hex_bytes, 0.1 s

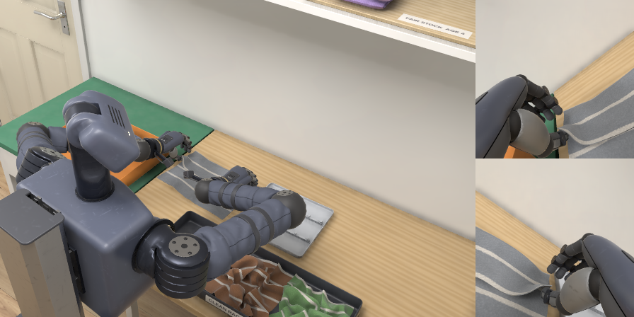R 65 1136 1276, 31 87 39, 54 -50 68, 21, tips 15 29 125, 21 65 125, 4 65 125, -13 65 122, -28 67 109. L -133 1136 1439, 32 86 40, -54 51 -67, 21, tips 15 -29 124, 21 -65 125, 4 -65 125, -12 -65 122, -28 -67 109. Camera 1183, 3 62 78, 100 -5 0

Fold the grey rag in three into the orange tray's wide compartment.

8098207C2889803801C888008008008008008008008008008008008008008008008127D67BE76B7FD801C80800800800800800800800800800800800800800800800
